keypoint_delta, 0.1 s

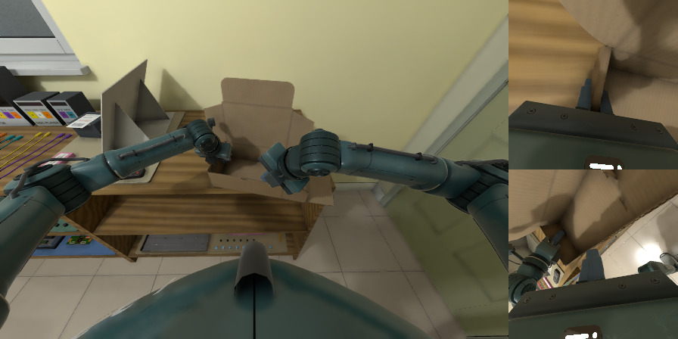R 32 346 319, -36 80 48, 65 59 -49, 0. L -122 433 487, 10 87 48, 98 0 -20, 9. Base. Head 0 45. Camera 1262, 0 71 71, 100 0 0

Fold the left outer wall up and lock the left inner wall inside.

R470541489479473517477484512 L502520500489500502506500498 B500500500
